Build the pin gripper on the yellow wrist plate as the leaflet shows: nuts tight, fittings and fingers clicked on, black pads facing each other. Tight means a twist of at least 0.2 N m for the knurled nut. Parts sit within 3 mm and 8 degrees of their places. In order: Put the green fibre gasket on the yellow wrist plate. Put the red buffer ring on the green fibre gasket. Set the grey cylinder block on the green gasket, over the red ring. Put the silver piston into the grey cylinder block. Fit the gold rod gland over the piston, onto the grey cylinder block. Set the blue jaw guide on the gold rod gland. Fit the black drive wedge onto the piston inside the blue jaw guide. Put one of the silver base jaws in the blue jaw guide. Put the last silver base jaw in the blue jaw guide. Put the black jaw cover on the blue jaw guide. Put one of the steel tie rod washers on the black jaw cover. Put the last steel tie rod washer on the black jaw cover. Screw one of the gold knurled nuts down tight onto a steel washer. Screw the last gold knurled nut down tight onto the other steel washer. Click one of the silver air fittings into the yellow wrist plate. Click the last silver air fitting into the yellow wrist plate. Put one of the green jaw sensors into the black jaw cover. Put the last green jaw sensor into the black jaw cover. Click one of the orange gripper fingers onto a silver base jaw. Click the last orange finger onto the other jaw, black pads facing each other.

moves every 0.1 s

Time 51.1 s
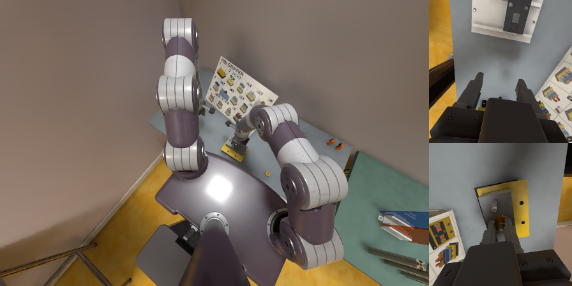C568 R535708329500600500443500418018e541588297 L477695364500600500557500582065e478569350

hold
hold
hold
R501497498
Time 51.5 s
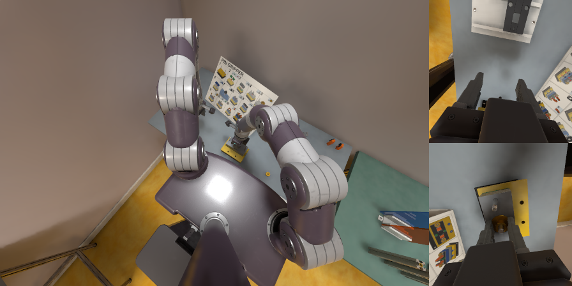C568 R535708329500600500443500418029e541588297 L477695364500600500557500582065e478569350

R501486498
R500473499
R500469498
R500472498
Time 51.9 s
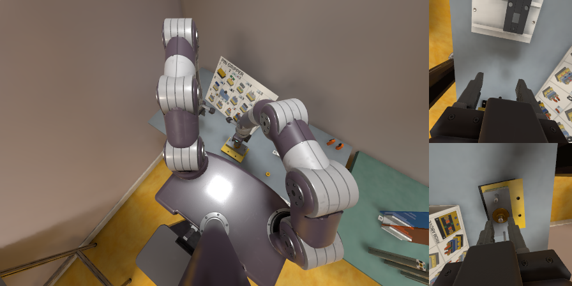C568 R535697329500600500443500418029e542580294 L477695364500600500557500582065e478569350

R500483498500500500500
hold
hold
hold
